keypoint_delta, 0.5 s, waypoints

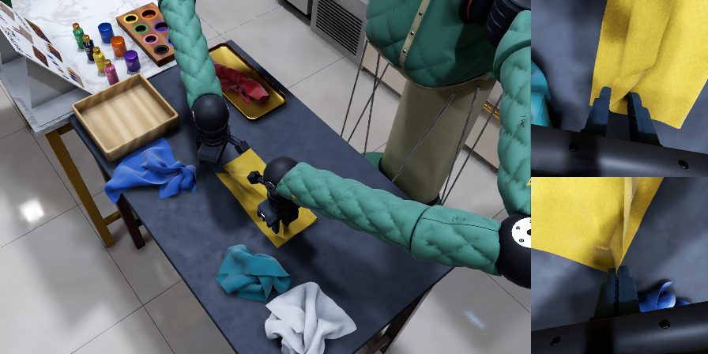R -127 1057 794, 0 100 0, -28 0 -96, 2. L 40 1071 622, 0 100 0, 79 0 61, 22. Base. Camera 1104, 0 81 58, 100 0 0

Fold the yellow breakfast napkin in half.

R502477512505501492496501507 L499480496510500508491501493 B500500500
